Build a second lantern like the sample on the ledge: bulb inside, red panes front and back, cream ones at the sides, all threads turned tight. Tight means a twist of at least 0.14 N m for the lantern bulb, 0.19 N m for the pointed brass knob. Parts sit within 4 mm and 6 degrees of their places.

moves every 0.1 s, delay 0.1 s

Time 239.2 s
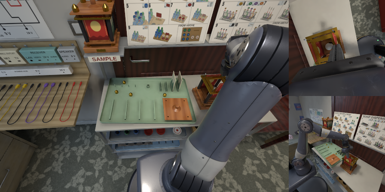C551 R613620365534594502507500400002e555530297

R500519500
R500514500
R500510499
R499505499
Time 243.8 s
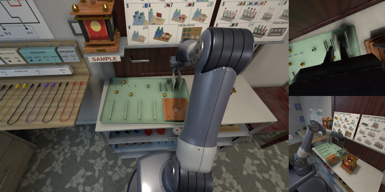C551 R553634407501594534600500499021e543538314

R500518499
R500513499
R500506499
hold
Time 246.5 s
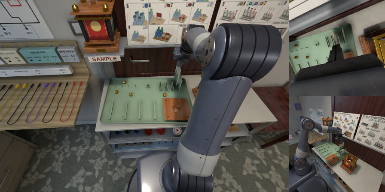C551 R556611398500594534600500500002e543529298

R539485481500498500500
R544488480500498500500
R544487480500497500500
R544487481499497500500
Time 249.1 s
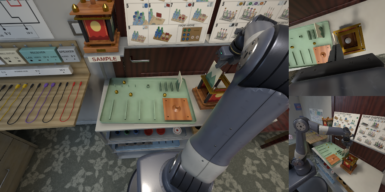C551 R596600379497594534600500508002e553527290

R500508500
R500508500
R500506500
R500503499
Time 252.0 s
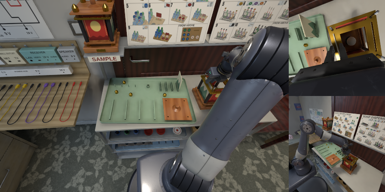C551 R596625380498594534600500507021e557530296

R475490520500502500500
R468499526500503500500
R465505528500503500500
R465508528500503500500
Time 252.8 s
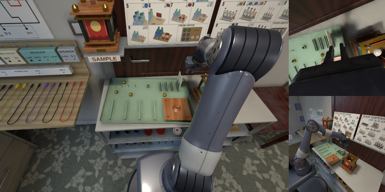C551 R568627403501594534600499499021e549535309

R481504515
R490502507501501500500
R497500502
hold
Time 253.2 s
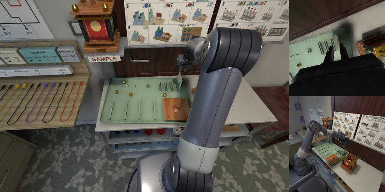C551 R563629407502594534600499498021e547537312

hold
hold
hold
R501499499
hold
R501499499
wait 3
R500509499
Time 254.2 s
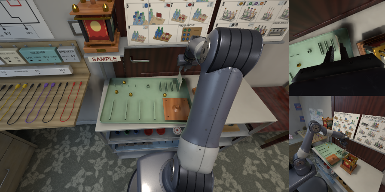C551 R564628407501594534600499498021e547537312

R500518499500499501500
R500522499
R501522499
R500518499
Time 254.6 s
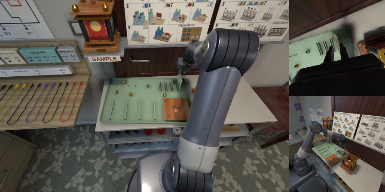C551 R564636407500594534600500499021e548539316

R500513499
R500506499
hold
hold
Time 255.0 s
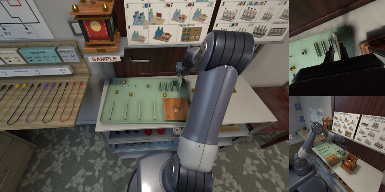C551 R564641407500594534600500499021e548540317

R500499499500500500479
hold
hold
hold
hold
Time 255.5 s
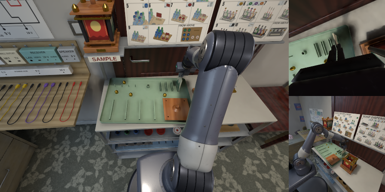C551 R564641407500594534600500499002e548540317

hold
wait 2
R500492499
R500484499
R500480499
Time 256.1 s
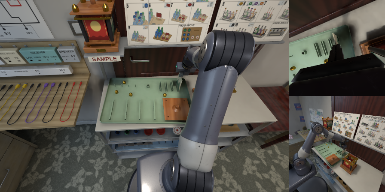C551 R564639407500594534600500499002e548539316

R501481498
R505478492499500500500
R510475484498500500500
R519469479496499500500
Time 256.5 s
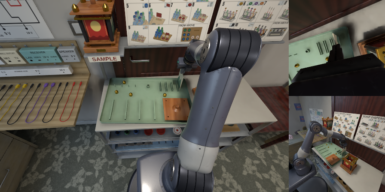C551 R565630405500594533600500499002e548536310

R527463477495499500500
R531460477494499500500
R532459478494499500500
R532460478494499500500
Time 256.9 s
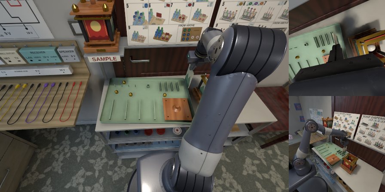C551 R576614395500596526600500500002e551532303

R532460477494499500500
R532459477494498499500
R533461478494498499500
R537472483497499500500
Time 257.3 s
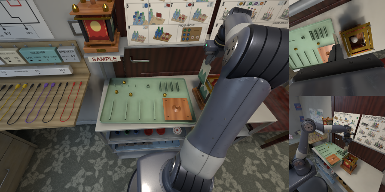C551 R590597386499598518600500503002e554531299

R544486488502499500500
R549499494506498500500
R551508499509498500500
R551513500510498500500
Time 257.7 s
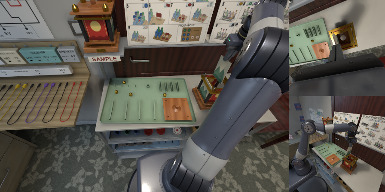C551 R609592382498598522600501505002e562533299

R548513500510498500500
R533513500507499500500
R517514500
R505508500501500500500
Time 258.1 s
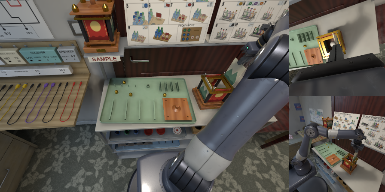C551 R626598382497594533600500507002e570537300

hold
R499499499
hold
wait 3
R498499500
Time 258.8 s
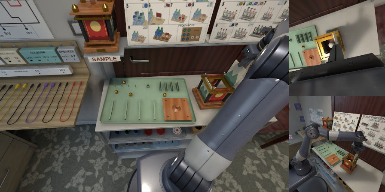C551 R627600382497594534600500507002e570537300

hold
hold
hold
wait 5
R500504498
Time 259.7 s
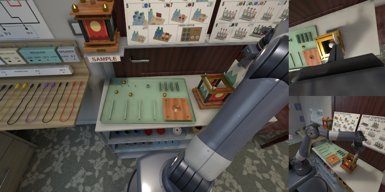C551 R626600382497594534600500507002e570537300

R499507498501500499500
R499508499
R499506499
R500504499
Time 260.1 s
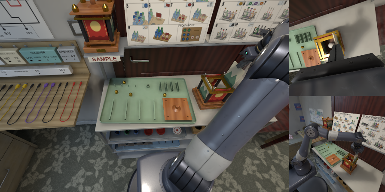C551 R626603382498594534600500507002e570536300

hold
hold
R500510500
R500521500
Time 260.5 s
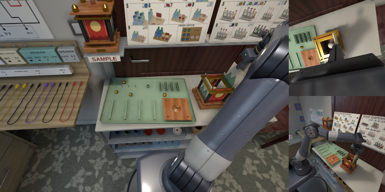C551 R626604381498594535600499507002e570537300

R499528500
R499530499
R500531499
R500530499
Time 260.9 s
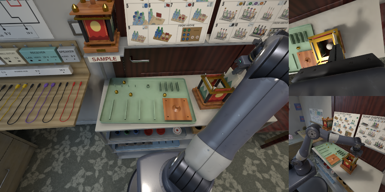C551 R626617382498594534600500508002e572538302

R499525499
R499519499
R500514500
R500509500
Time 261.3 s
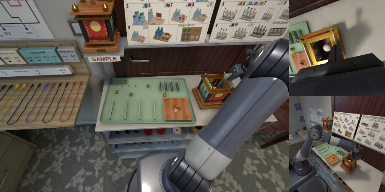C551 R626627381498594534600500507002e574540304

R499505499
R499501499
hold
hold
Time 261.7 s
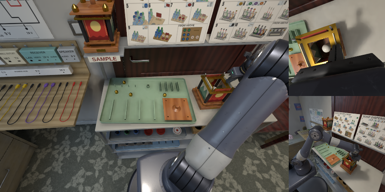C551 R626629382498594534600500507002e574540305

R500499499500500500512
hold
hold
hold
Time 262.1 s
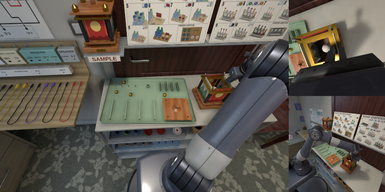C551 R626629381498594534600500507014e574540304

hold
hold
R500488495500500500522
R497477491499500500500
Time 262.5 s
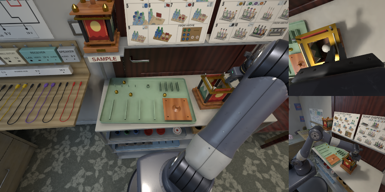C551 R626627381498594534600500508017e573540304

R482478491495501500500
R464487493491501500500
R452494495487502499500
R446497496486502499500
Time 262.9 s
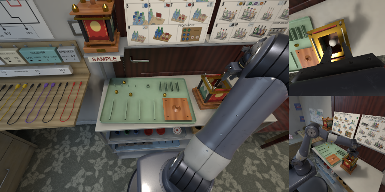C551 R613621378499597523600500506036e565535302

R445499496486502499500
R446501495486502500500
R449509491489501500500
R452518486492501500500
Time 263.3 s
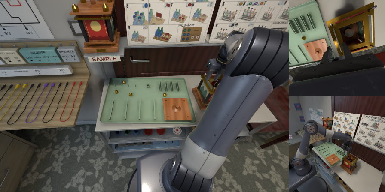C551 R590622376500600504600500503036e555533303

R456525481496502500500
R459529479
R461531478500501501500
R461530479500501501500
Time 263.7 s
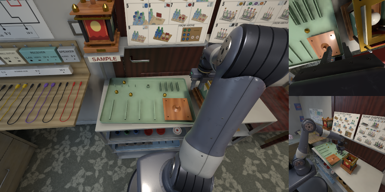C551 R571635368500600500600500501036e549530300

R461531479500502501500
R462530479
R469524483
R477517487500501500500
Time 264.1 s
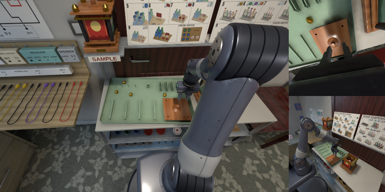C551 R556647360500600500600500499036e544530300

R488509493
R496503497
hold
hold
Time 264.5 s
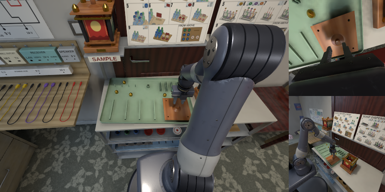C551 R552650358500600500600500498036e543530300

R501499500
hold
R501499500
R502500500
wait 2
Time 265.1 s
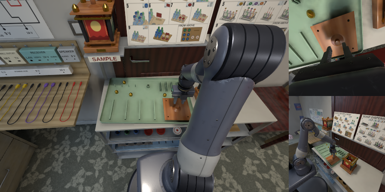C551 R553650358500600500600500498036e543530301

R500499500
hold
R500504500
R501513499
R501520499
R501523500
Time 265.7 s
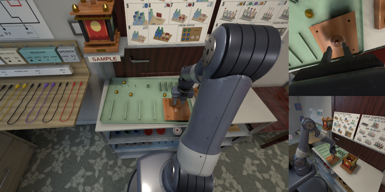C551 R553655358500600500600500498036e543532304

R500520500
R500516499
R500510499
R500504499501500500500
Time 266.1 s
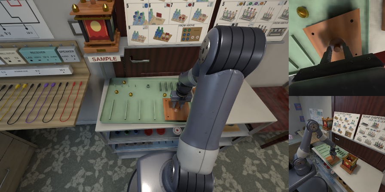C551 R553662358500600500600500498036e544535309

hold
hold
hold
R501499500500500500464
hold
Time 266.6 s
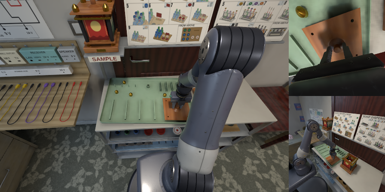C551 R553662358500600500600500498035e544534309

hold
hold
hold
hold
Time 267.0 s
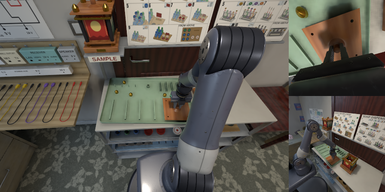C551 R553662358500600500600500498021e544534309

hold
hold
hold
R500500499
R499500499
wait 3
R500488499
R500475499
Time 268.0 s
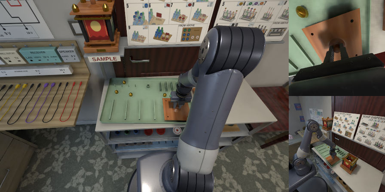C551 R553662358500600500600500498021e544534308

R501466500
R503463501
R511459504500499500500
R519457506
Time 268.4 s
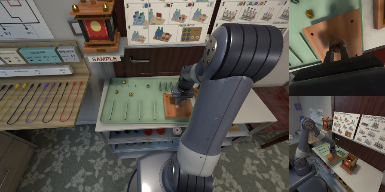C551 R554647358500600500600500498021e543529297

R524456508500499501500
R526455510500499500500
R526455510500499500500
R527456510500499500500
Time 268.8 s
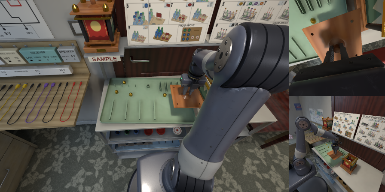C551 R564628362500600500600500500021e545526291

R532460512500498500500
R537468514500498499500
R543481516500498499500
R547491518500498500500
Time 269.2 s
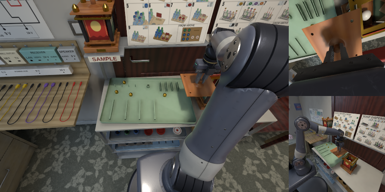C551 R578612368500600500600500503021e550528294

R549497519500498500500
R550498519500498499500
R548498518500498499500
R544499517501498500500
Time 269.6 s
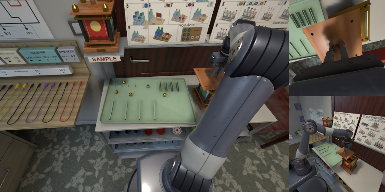C551 R600611376499600500600501506021e561536305

R531504512
R517509506500499499500
R505506502
R501501500
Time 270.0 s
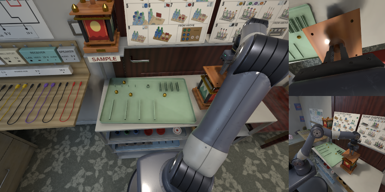C551 R611613380500600500600500508021e566540310

hold
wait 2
R499499498
R498499498
hold
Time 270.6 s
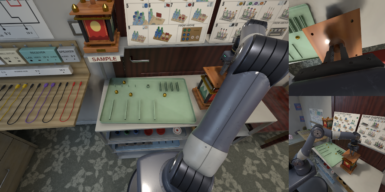C551 R612614380500600500600500508021e566540310

hold
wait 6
R500503499
R500507499500501500500
R500508499
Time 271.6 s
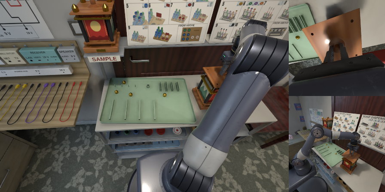C551 R611615380500600500600500508021e566540310

R500506499
R499503499
hold
hold
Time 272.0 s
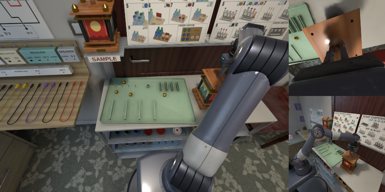C551 R611617380500600500600500507021e566541311

R500499500
R500500500
R500507499
R499513498
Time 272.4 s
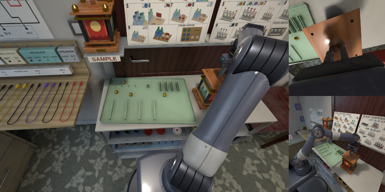C551 R611619380500600500600500507021e567541311

R499513498
R500509499
R500505499
hold
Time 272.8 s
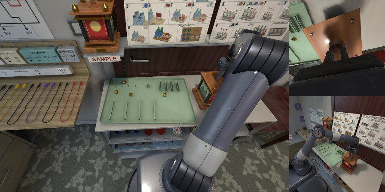C551 R611623380500600500600500507021e567542312

hold
R499499499500500500511
hold
hold
